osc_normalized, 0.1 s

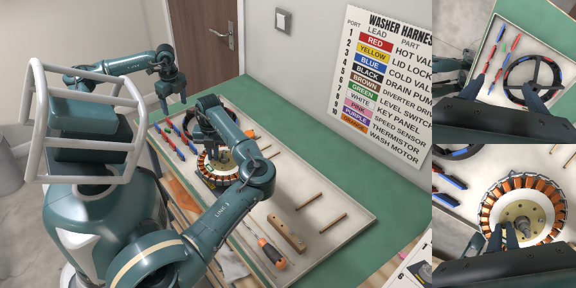R 400 145 98, -1 1 -100, 75 -66 -1, 10. L 404 409 154, -1 -1 -100, 97 25 -1, 80. Base. Camera 19 -561 878, 36 65 -67, 83 -55 -7

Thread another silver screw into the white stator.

[-0.002, 0.002, 0.000, -0.013, 0.009, -0.352, 0.99, 0.000, 0.000, 0.000, 0.000, 0.000, 0.000, -0.46, 0.000, 0.000, 0.000]
